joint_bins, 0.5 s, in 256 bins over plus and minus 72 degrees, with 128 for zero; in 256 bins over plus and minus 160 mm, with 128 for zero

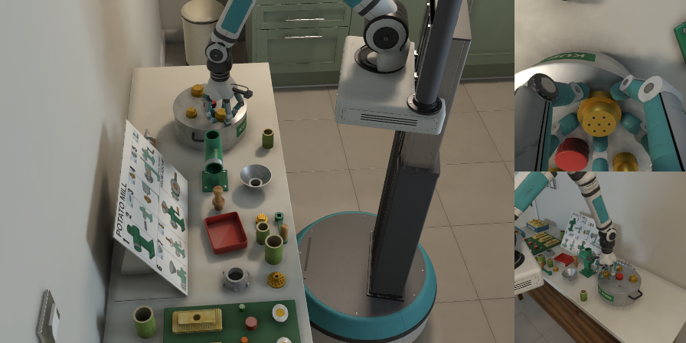R joints -2 42 114 0 24 -16, 526 17 115, 0 0 -100, 95 31 0, 49, tips 0 -33 146, 30 -10 146, 19 26 146, -19 26 146, -31 -10 146. Torso joints 835. Base. Camera 154 1493 1380, 12 -70 -71, -98 -18 1

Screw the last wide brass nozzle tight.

128 128 128 128 128 174 46 128 130 128 125 129 127 126 125 127 130 125 127 131 129 127 128 128 128 128
